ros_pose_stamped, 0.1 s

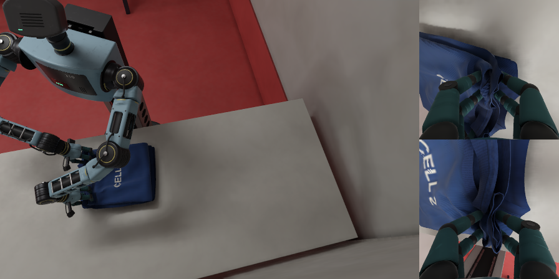R 313 47 75, -13 35 -93, 32 -87 -38, 18, tips 18 -18 130, 19 17 131, -19 17 131, -19 -17 130. L 479 125 74, -22 30 -93, 53 -76 -38, 18, tips 19 18 131, 19 -16 131, -19 -16 130, -19 16 131. Base. Camera 568 651 1362, -37 -6 -93, -29 96 5
right_pose: {position: {x: 0.3135, y: 0.0467, z: 0.0749}, orientation: {x: -0.966, y: -0.175, z: 0.035, w: 0.188}}
right_gripper: {position: 0.0183}
right_thumb: {thumb_x: 0.0185, thumb_y: -0.0176, thumb_z: 0.1305}
right_index: {index_x: 0.0186, index_y: 0.0169, index_z: 0.1307}
right_middle: {middle_x: -0.0186, middle_y: 0.0168, middle_z: 0.1308}
right_ring: {ring_x: -0.0186, ring_y: -0.0171, ring_z: 0.1303}
left_pose: {position: {x: 0.4789, y: 0.1246, z: 0.0740}, orientation: {x: -0.936, y: -0.296, z: 0.061, w: 0.182}}
left_gripper: {position: 0.0177}
left_thumb: {thumb_x: 0.0186, thumb_y: 0.0177, thumb_z: 0.1309}
left_index: {index_x: 0.0186, index_y: -0.0162, index_z: 0.1306}
left_middle: {middle_x: -0.0186, middle_y: -0.0156, middle_z: 0.1302}
left_ring: {ring_x: -0.0186, ring_y: 0.0159, ring_z: 0.1308}
base: {forward: 0.0000, left: 0.0000, turn_left: 0.000}

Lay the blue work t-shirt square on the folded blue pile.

right_pose: {position: {x: 0.3151, y: 0.0435, z: 0.0753}, orientation: {x: -0.968, y: -0.178, z: 0.034, w: 0.175}}
right_gripper: {position: 0.0191}
right_thumb: {thumb_x: 0.0185, thumb_y: -0.0174, thumb_z: 0.1305}
right_index: {index_x: 0.0186, index_y: 0.0180, index_z: 0.1307}
right_middle: {middle_x: -0.0186, middle_y: 0.0164, middle_z: 0.1308}
right_ring: {ring_x: -0.0186, ring_y: -0.0171, ring_z: 0.1302}
left_pose: {position: {x: 0.4804, y: 0.1211, z: 0.0742}, orientation: {x: -0.939, y: -0.293, z: 0.056, w: 0.170}}
left_thumb: {thumb_x: 0.0186, thumb_y: 0.0166, thumb_z: 0.1303}
left_index: {index_x: 0.0186, index_y: -0.0165, index_z: 0.1307}
left_middle: {middle_x: -0.0186, middle_y: -0.0151, middle_z: 0.1299}
left_ring: {ring_x: -0.0186, ring_y: 0.0154, ring_z: 0.1308}
base: {forward: 0.0002, left: -0.0002, turn_left: 0.000}
